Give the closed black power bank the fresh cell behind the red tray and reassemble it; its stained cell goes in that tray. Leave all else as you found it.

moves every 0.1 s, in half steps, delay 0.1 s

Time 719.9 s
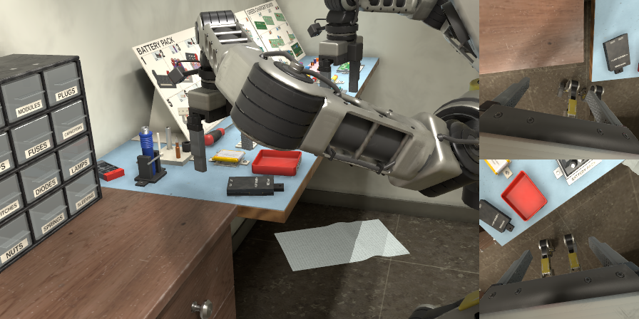C523 R556584530500600500565500576110e620541562 L493588454500600500565500576110e512545386

hold
R500496500 L500496500
R500484500e500484500 L500484500e500484500
R500466500e500466500 L500466500e500466500
R500454500e500456500 L500454500e500456500
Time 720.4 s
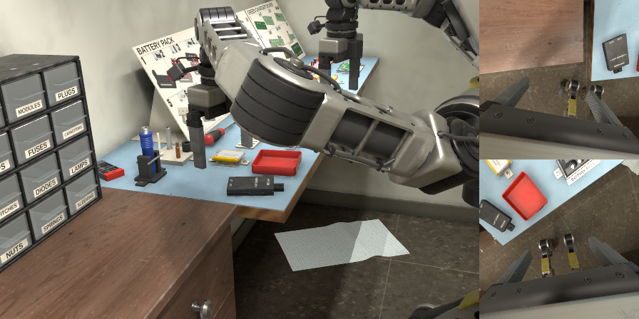C523 R556581530500600500565500576110e620540562 L493586454500600500565500576110e512544386

R500446500e500454498 L500446500e502454502
R500450500e500456498 L500450500e500456502
R500458500e500458500 L500458500e500458500
R500462500e500460500 L500462500e500460500
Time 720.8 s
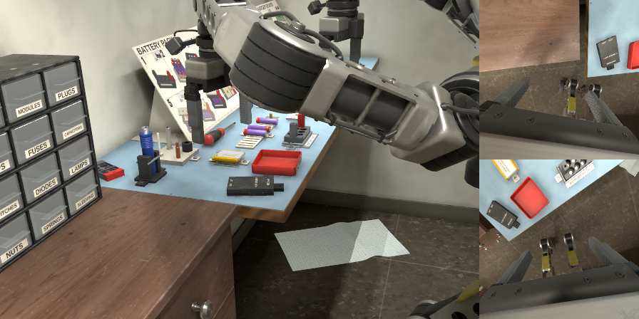C523 R556571530500600500565500576110e620530561 L493575454500600500565500576110e513534386

R500464500e500462500 L500464500e500462500
R500462500e500462500 L500462500e500462500
R500464500e500462500 L500464500e500462500
R500468500e500464502 L500468500e498464498
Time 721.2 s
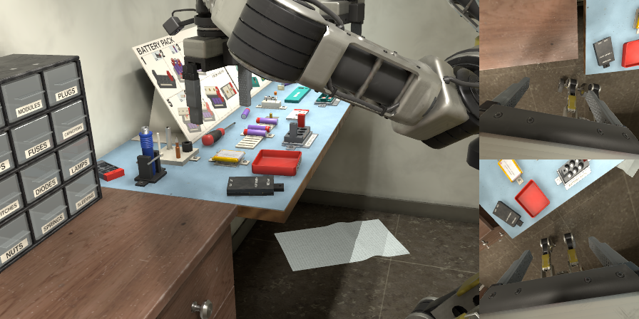C523 R556562530500600500565500576110e620521561 L493567454500600500565500576110e513526386

R500480500e499472504 L500480500e498472498
L500494500
hold
hold
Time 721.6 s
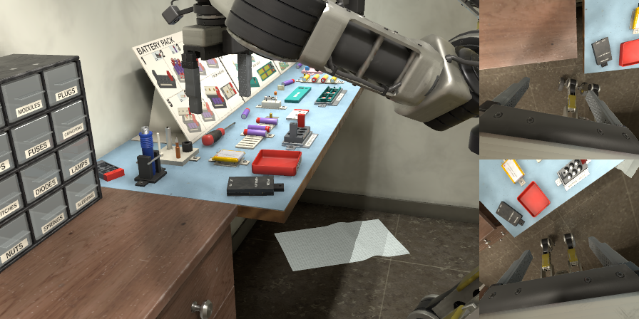C523 R556559530500600500565500576110e620516562 L493564454500600500565500576110e512520386

hold
hold
R500500500 B504500505
B517500517
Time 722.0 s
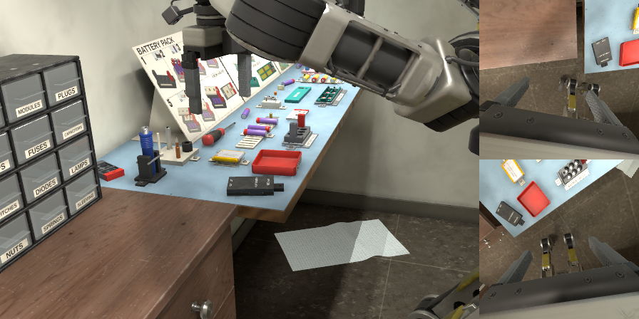C523 R556559530500600500565500576110e620516562 L493564454500600500565500576110e512520386

B533501533
R494502501 L496504501 B545502544
B546502546
B538501539
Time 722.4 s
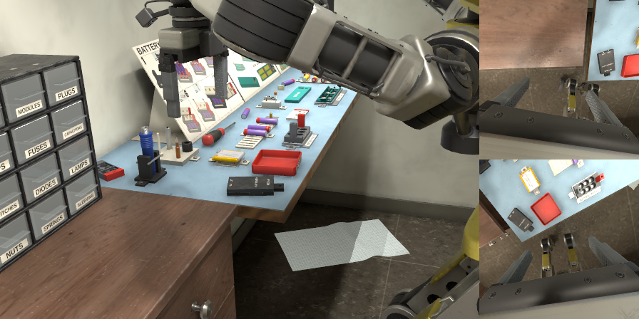C523 R536559532500600500557500582110e601516569 L482564450500600500557500582110e509520384

B522500523
hold
R506498501 L504496501
hold
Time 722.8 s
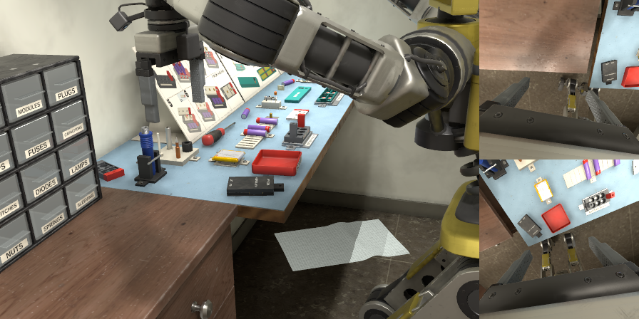C523 R525559532500600500552500586110e583516574 L476564448500600500552500586110e506520383

hold
hold
hold
R501510494502498502460 L505508509500498498466
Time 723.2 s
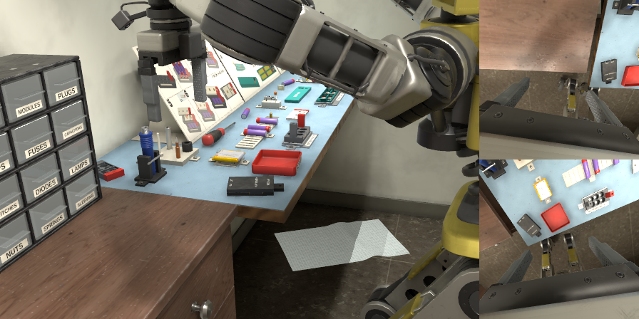C523 R526559532500600500552500586110e584516574 L476563448500600500552500585110e506520383

R502522486501494506460 L511518522499494496500
R505540474502488512460 L521532541497490494500
R507552465506484519475 L531544560497486490500
R508562457507480521500 L535552571498482488500
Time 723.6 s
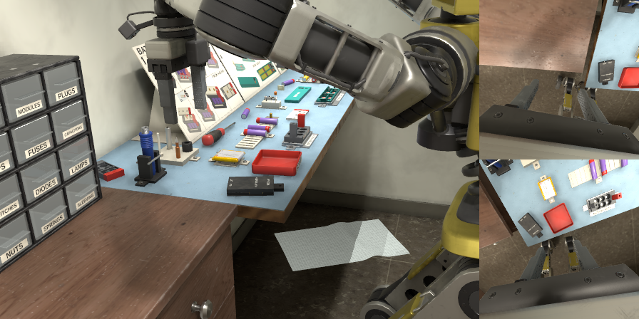C523 R527565529493600502546502589045e584517575 L479568454504600498547500588076e504519386

R508568453507478521500 L539556574496480487500e475486565
R508572451505478521500 L539556576496480487500e477488572
R508570451505478523500 L539556576498480486500e476496574
R509570449507478523500 L539558576498480486500
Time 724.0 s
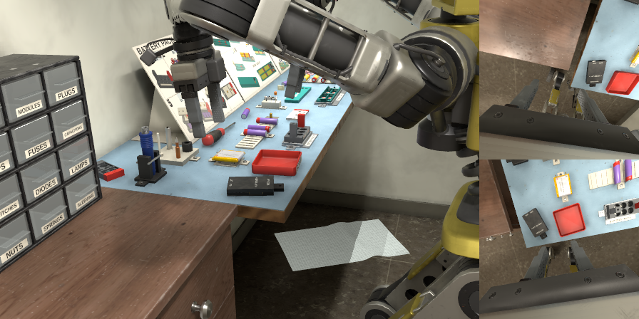C523 R529580518477597504531503595045e582521576 L488580470514599496534499594076e498517401

R508570451507480523500 L539558576498480486500
R506570452505480523500e459516475 L538556578498482488500
R504566456505480521500 L536556577498482488500
R499564462504484517500 L537556573498482488500
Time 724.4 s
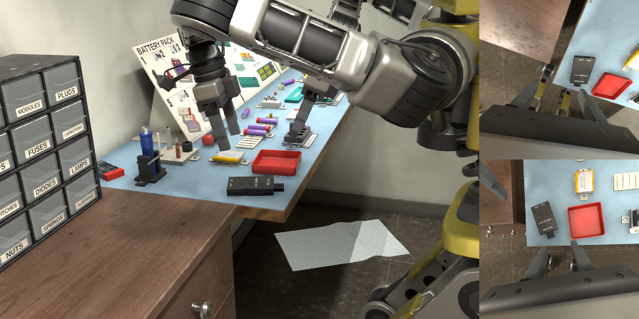C523 R530595508460592505516502599045e575524572 L496593486524597496520499598076e494519418

R494562469504486515500 L536558567498482488500e493526572
R487560478503490510500 L533558555497486490500
R482556486501492508500 L531558540499490494500
R479550493501496504500 L525556523501494496500
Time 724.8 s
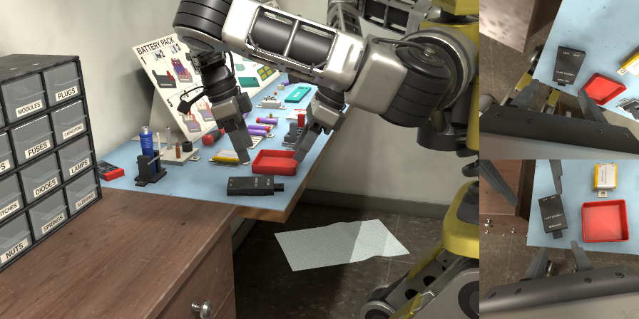C523 R528609502451587503507500600045e565531566 L504605500533594497508500600076e492525433

R480540497 L521548513500496498500
R484528500 L514534504
R490518501 L508522501
R494508501
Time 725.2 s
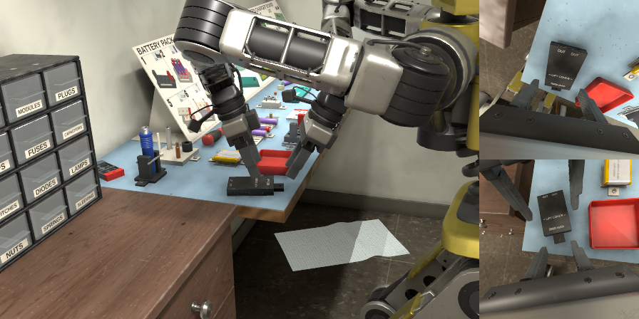C523 R525617501450587503506500600045e561538564 L508615502534594498505500600076e491531439

L500502500
R500500500 L500500500
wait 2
R496506501 L500508500
R490514503 L502518500
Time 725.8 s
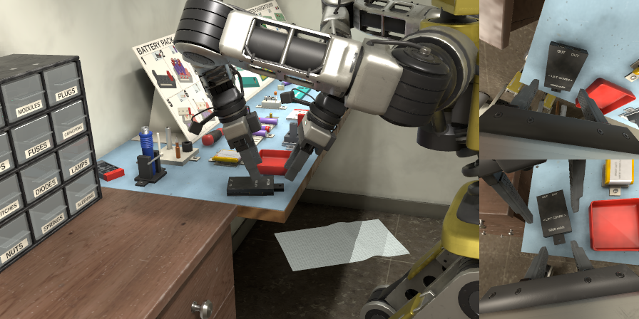C523 R524617501450587503506500600045e561539564 L508615502534594498506500600076e491531439

R484524502 L502526500
R482530502 L502528500
R484528502 L500526500
R488522500 L500524500
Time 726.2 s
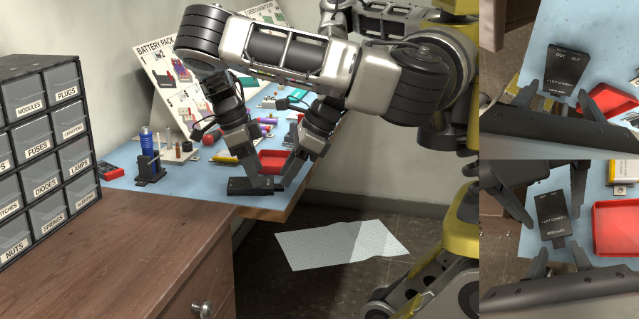C523 R521622502450587503506500600045e560542564 L508620502534594498506500600076e490534440

R492514501 L500516500
R494510499 L500510500
hold
hold
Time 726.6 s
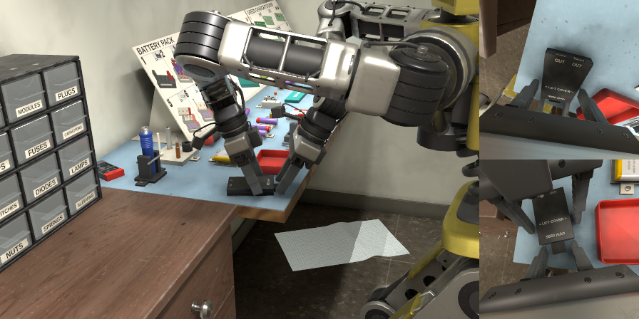C523 R519625502450587503505500600044e559544563 L508624502534594498506500600076e490536441

R498504502500500500460 L498500500500500498460
R498504502500500502460 L500500500500500498460e502494502
R498504502500500500466 L500500500500500500490e502492500
L500500500500500500490
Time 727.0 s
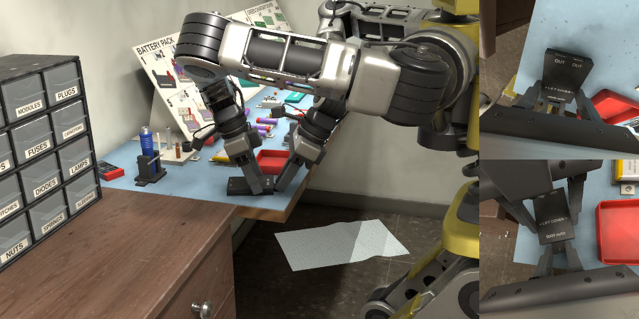C523 R519625502450586502505500600025e559545563 L508624502535594498506500600064e490536441

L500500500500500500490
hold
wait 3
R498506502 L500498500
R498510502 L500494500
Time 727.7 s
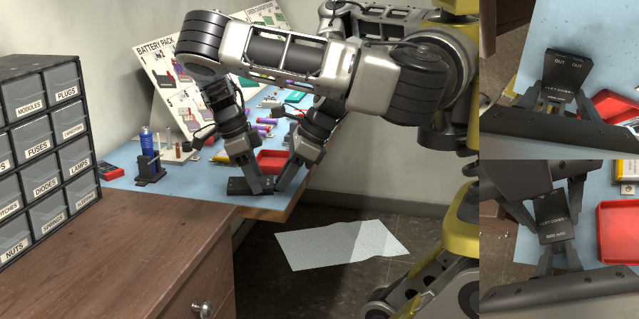C523 R519625502450587502505500600025e559544563 L508624502534594498506500600064e490536441

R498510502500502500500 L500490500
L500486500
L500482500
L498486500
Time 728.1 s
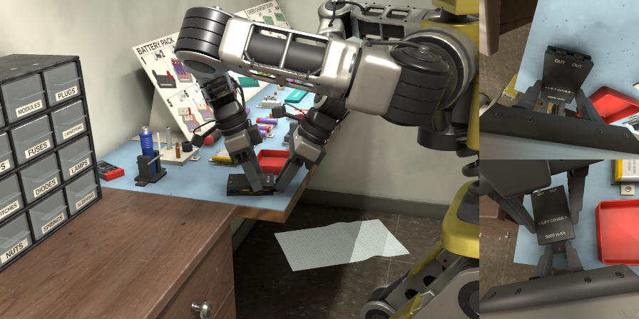C523 R519625502449586503505500600025e559545563 L508622502534594498506500600064e490535441

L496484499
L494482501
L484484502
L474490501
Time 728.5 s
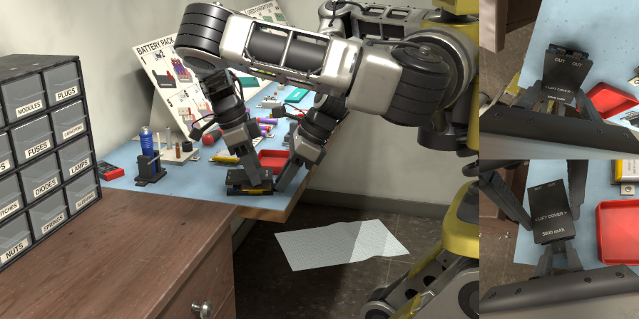C523 R519625502449586503505500600025e559545563 L508618502534594498506500600065e490533440

L476494501
L482496502
hold
hold
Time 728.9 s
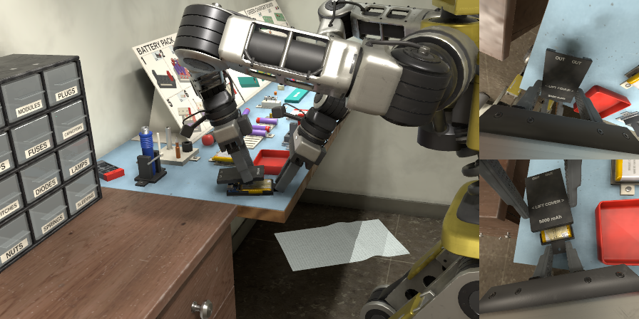C523 R519625502449586503505500600025e559545563 L503617502534594498506500600064e490533439

L498502500
hold
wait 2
R500504502500500498520 L497490494
R500498502 L496476481
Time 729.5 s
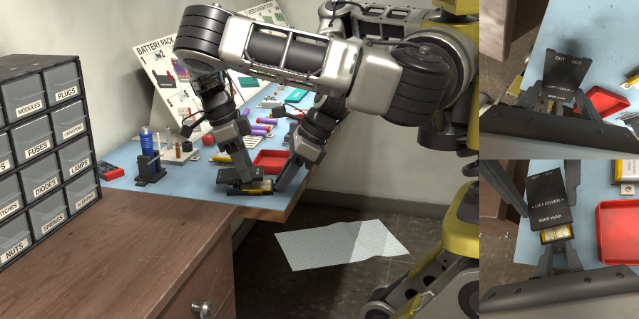C523 R519625502449586503505500600026e559545563 L503617502534594498506500600064e490534439

R501490504 L495458463
R506478501 L491448444e504462440
R506468499500500498500 L489452428e504468424
R504464499499500492523 L486464418e500494409
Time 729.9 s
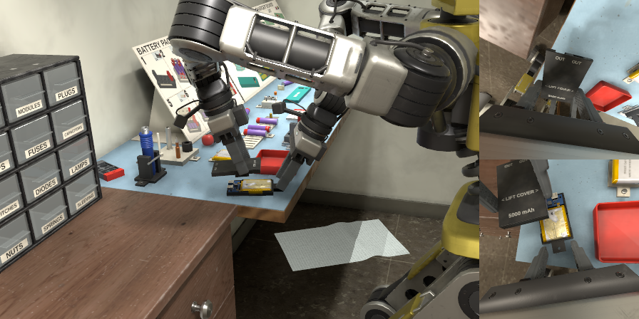C523 R520622502450587503505500600045e560543564 L501608493534594498506500600064e490528430

R492472501500500482500 L485480409
R480484501499500476500 L484490405e507518402
R472492500498500469500 L485496409e510526405
R468498500498500467500 L486498418e515524417
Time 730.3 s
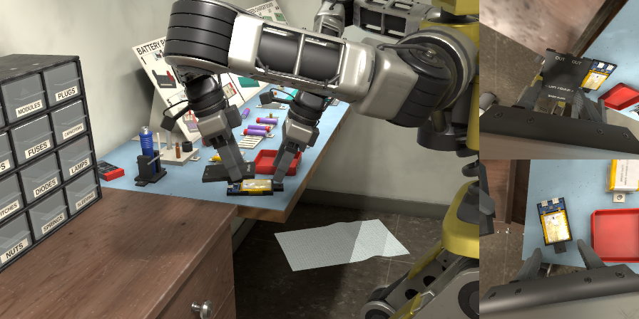C523 R517617502463593502505500600068e561537563 L498604474534594499506500600064e491529409

R466498500498500466500 L489496430e519514434
R468498500498500466500 L491494444e517516446
R472496500498500469500 L493496463e511518463
R476498501499500474500 L497498477e507512479
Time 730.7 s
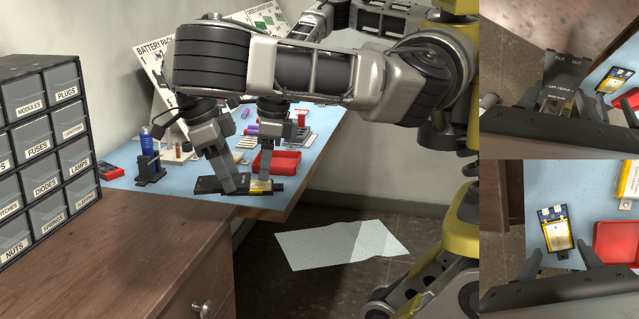C523 R510616502487599501506500600068e557538558 L496603460534594498506500600064e494533394

R484500500498500482500 Le503506490
R490500499500500488500 L500500498
hold
R498500500
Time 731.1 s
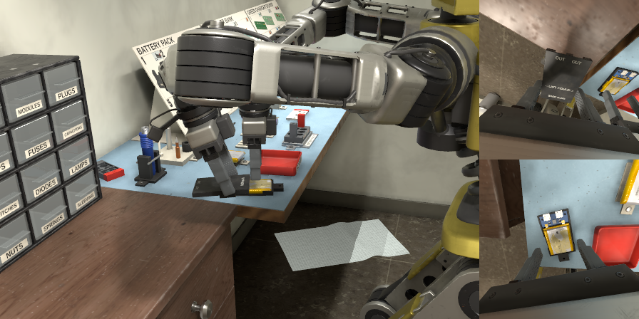C523 R507616502500600500505500600068e554541554 L495602458534594498506500600064e495535391

hold
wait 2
R500508502500500500497
R498516504500500500496
R498526504
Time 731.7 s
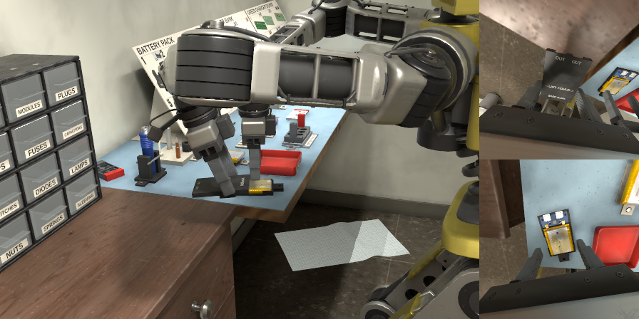C523 R507616502500600500505500600065e553541553 L495602458534594498506500600064e495535391

R498532502500502500500
R500532500
R500526500
R500516500
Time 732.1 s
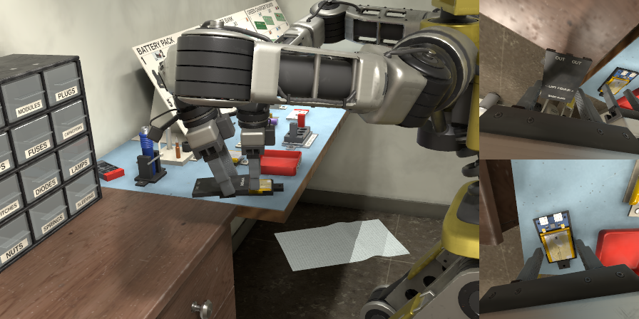C523 R506623503500600500506500600064e553545553 L495602458534594498506500600064e495535391

R500510500
hold
hold
R500500500500500500497
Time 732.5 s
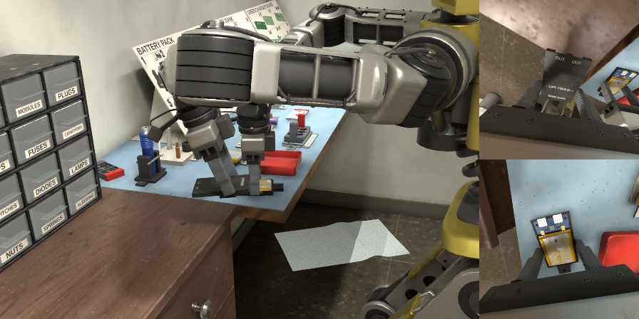C523 R506625503500600500506500600064e552546553 L495602458534594498506500600064e495535391

R500500500500500500496
hold
R500500500500500500497
hold
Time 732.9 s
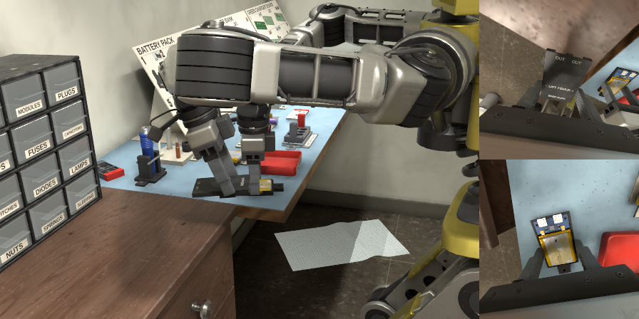C523 R506625503500600500506500600060e552546553 L495602458534594498506500600064e495535391

R500500500500500500497
hold
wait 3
R500498500499500494500
R500496500498500486500
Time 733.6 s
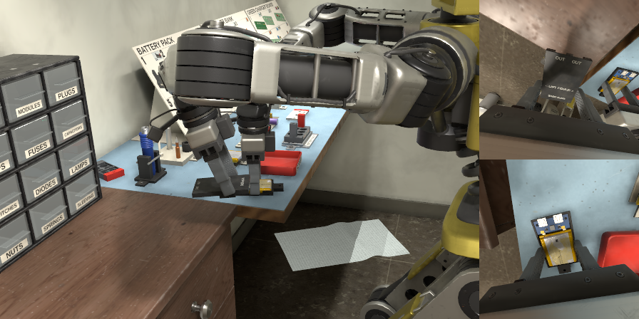C523 R506625503500600500506500600056e552546553 L495602458534594498506500600064e495535391

R500494500499500478500
R500494500499500474500
R502492498497498475500
R504494499497500477500
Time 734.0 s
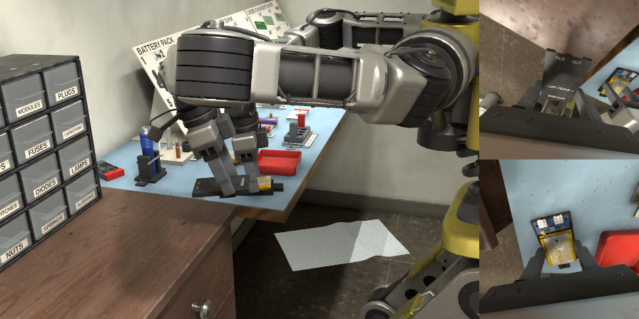C523 R506624503517599499506500600056e550549549 L495602458534594498506500600064e495535391

R508496499500500486500
R510496499501500494500
R510488501
R508478501500500502500
